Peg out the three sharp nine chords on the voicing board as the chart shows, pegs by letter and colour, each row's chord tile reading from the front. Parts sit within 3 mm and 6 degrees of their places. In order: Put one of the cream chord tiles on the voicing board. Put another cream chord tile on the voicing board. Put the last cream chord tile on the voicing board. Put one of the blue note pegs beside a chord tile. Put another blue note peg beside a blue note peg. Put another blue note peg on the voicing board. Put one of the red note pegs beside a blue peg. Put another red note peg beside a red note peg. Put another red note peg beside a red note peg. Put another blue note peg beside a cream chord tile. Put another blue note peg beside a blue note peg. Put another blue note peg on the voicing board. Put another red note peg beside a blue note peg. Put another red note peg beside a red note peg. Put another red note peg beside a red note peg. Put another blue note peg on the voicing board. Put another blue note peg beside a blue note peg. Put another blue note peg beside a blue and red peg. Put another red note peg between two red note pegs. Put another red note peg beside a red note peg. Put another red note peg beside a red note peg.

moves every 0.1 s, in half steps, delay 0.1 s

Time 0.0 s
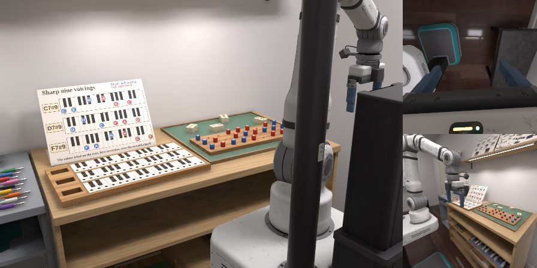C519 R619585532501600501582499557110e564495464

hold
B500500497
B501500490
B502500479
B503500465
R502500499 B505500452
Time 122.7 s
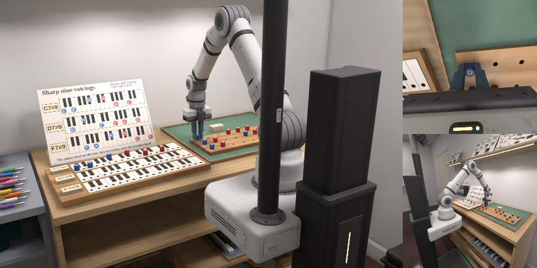C519 R492643634500600500588500547017e524523572

R497462497
R487454485
R472454471
R450464451499498498500
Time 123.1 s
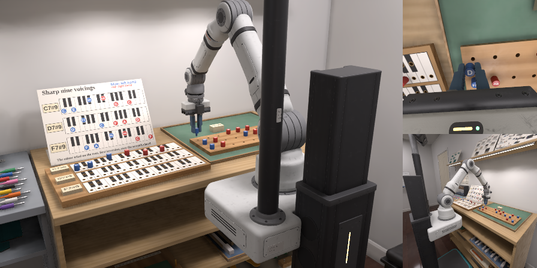C519 R490634631500600500588500547017e525519568

R434476433
R425488426
R424494424
R425500426
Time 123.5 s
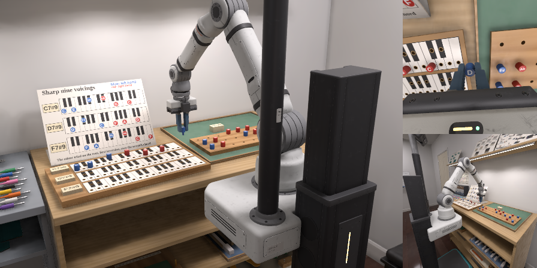C519 R474630615501600500588499548017e519514557

R424500424501498502500
R424500424
R424498424
R425500426498498501500
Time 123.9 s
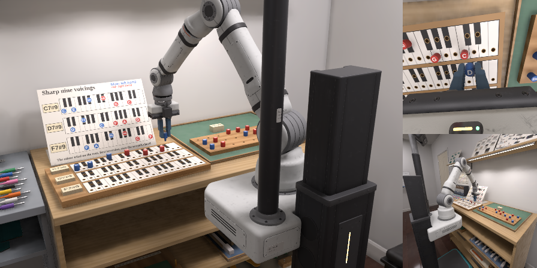C519 R459630600500600501588500548017e514514551

R425500426
R425500426
R424500424
R422500424500498500500
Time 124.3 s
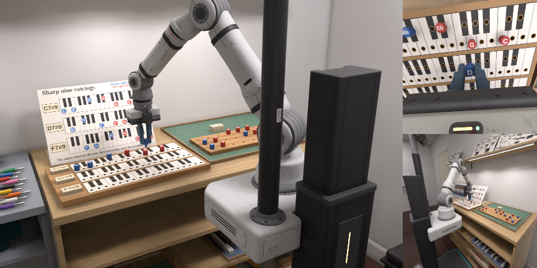C519 R443630584500600500587500549017e506515544

R422500424
R425500426
R425500426
R425500426498498501500
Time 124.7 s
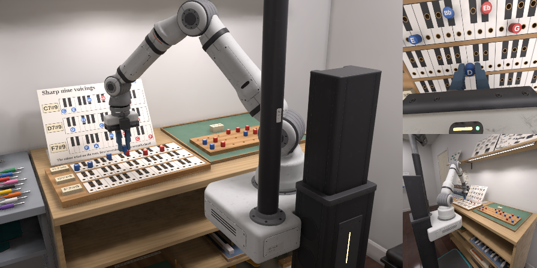C519 R424630565500600500587500550017e495519536

R424502424
R426508428
R432518434
R449528447501498502500
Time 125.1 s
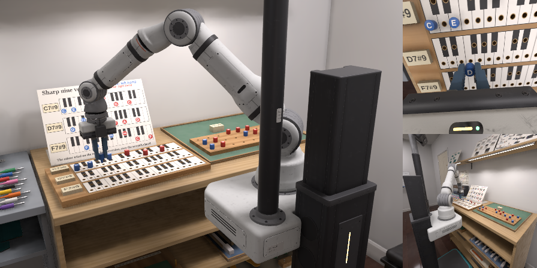C519 R410631551501600500586500550017e488524531

R465536463
R482532483
R494522496
R500510500
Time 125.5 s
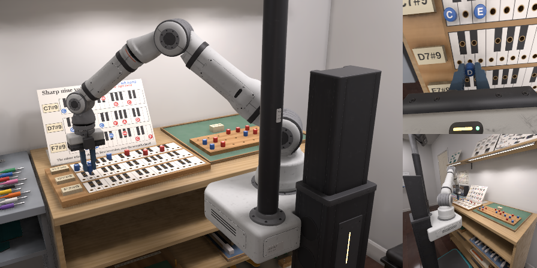C519 R404638544500600500586500551017e481530527

hold
hold
hold
R502504499
R502508499
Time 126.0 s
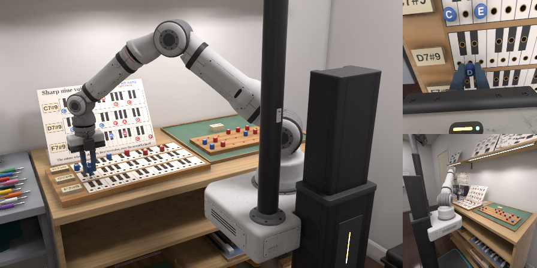C519 R404639544500600500586500551017e481531527

R500510500
R500508500
R500510500
R500514500
